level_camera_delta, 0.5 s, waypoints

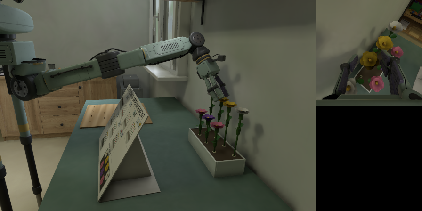R 263 207 803, 45 80 -40, -67 0 -74, 61. Base. Camera 465, 1 31 95, 100 -2 0

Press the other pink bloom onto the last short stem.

R500521500 B500500500
